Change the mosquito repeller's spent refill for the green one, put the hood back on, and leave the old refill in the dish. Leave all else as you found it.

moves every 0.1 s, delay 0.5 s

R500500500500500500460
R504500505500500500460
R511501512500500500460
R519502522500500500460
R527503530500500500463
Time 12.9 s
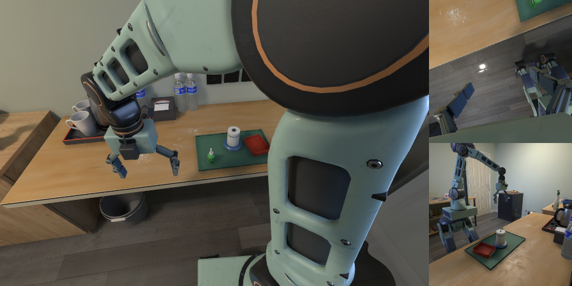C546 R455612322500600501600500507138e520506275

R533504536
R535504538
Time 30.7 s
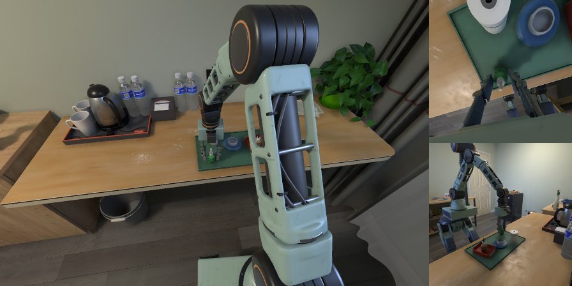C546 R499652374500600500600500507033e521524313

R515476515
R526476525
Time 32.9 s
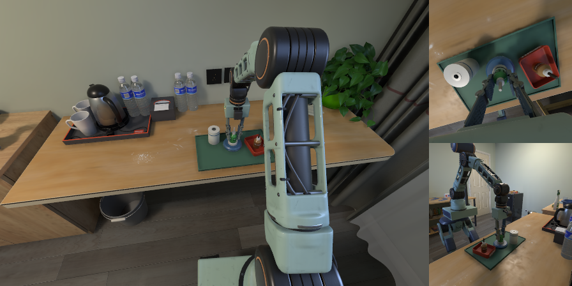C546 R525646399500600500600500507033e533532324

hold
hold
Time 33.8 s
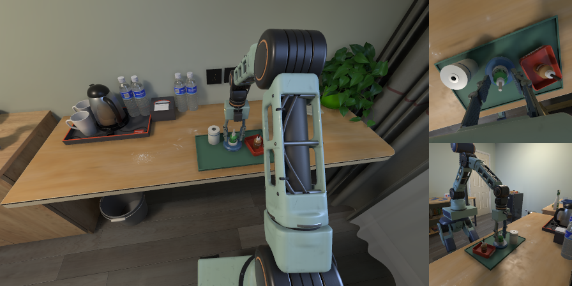C546 R525647399500600500600500507056e533533324

R482460506500500500522
R470470510
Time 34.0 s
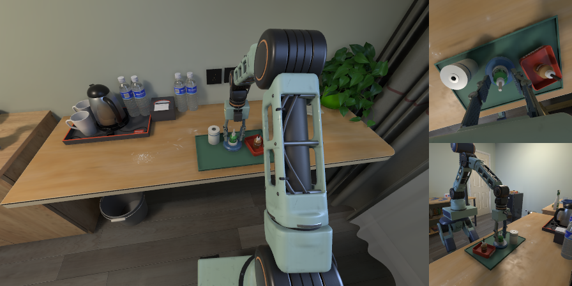C546 R525646399500600500600500507057e533532324

R462489513
R458505515
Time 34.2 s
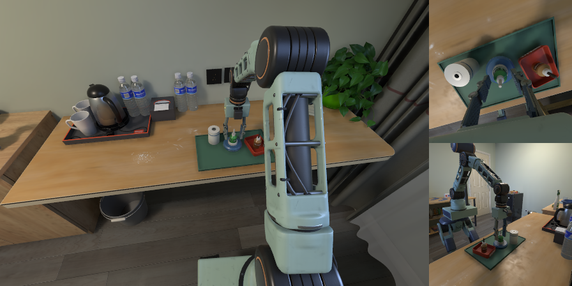C546 R524640399500600500600500507056e533530322

R464515512
R477518507
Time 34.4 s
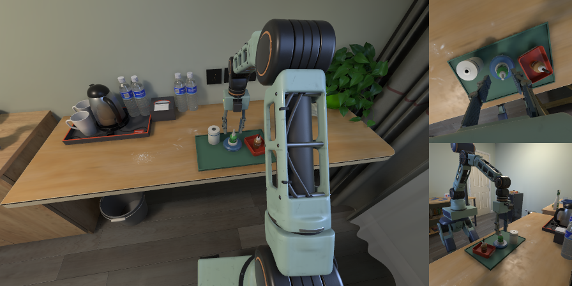C546 R521631400500600501600500507057e531528320

R488514504
hold
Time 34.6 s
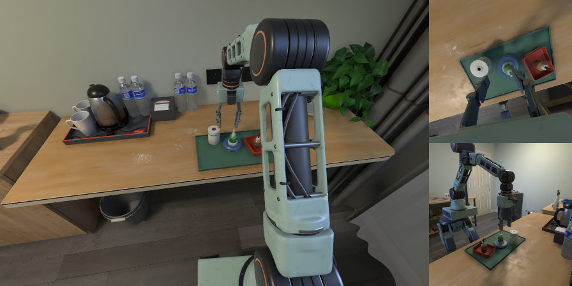C546 R513628403500600500600500507075e528530321

hold
hold
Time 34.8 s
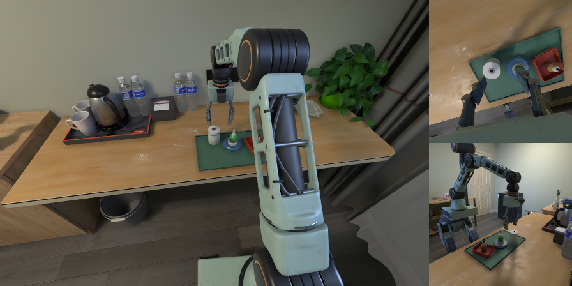C546 R505631405500600500600500507078e524534325

R500508500
R500515500
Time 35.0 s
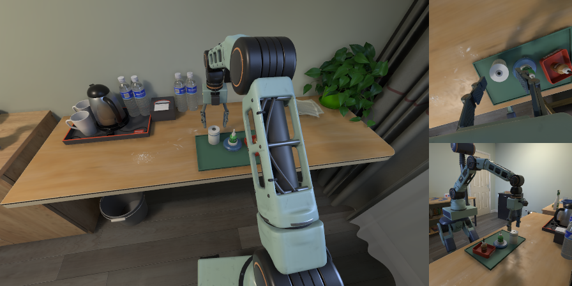C546 R502634406500600500600500507078e522536326

R500520499e503507506
R500520499
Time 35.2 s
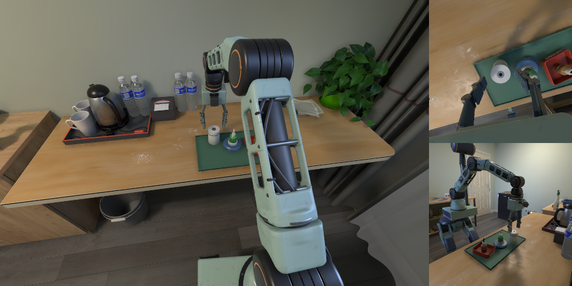C546 R502634407500600500600500507078e522536326

R501518500
R500514500
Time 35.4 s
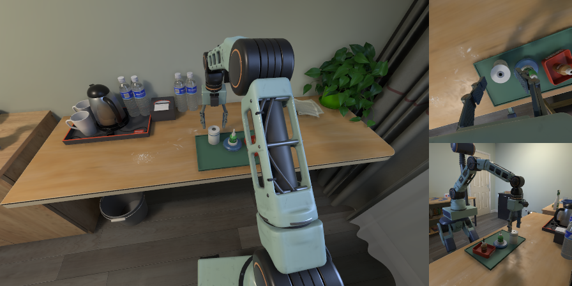C546 R502635407500600500600500507078e522537327

R500507500
R500502500
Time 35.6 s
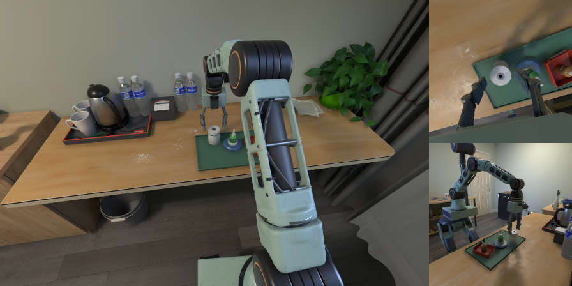C546 R502639407500600500600500507078e523538328

hold
hold
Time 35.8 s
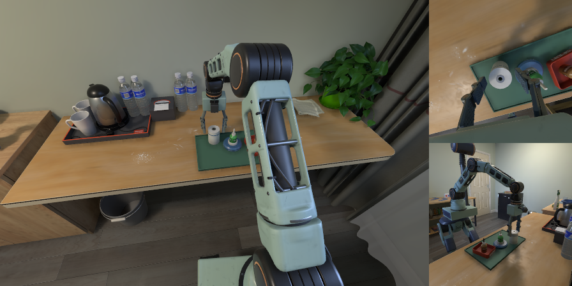C546 R502643407500600500600500507079e523539329

R500500500500500500475
hold
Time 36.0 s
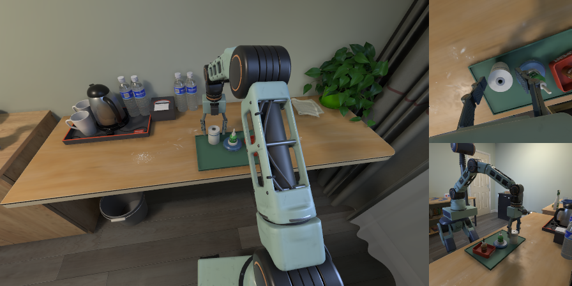C546 R502645406500600500600500507079e523540329

hold
hold
hold
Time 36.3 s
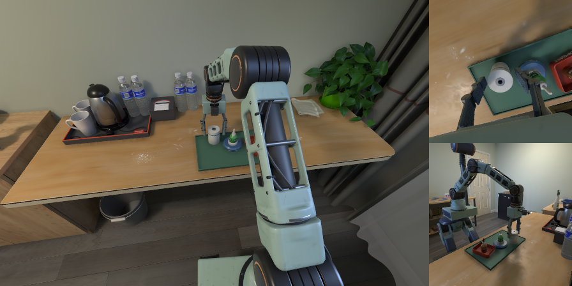C546 R502645407500600500600500507078e523540329

hold
R500495500
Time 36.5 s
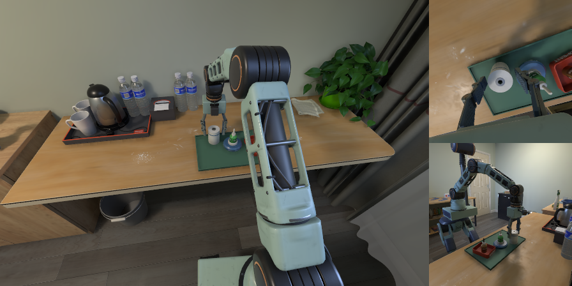C546 R502645407500600500600500507067e523540329

R500486500
R500474500
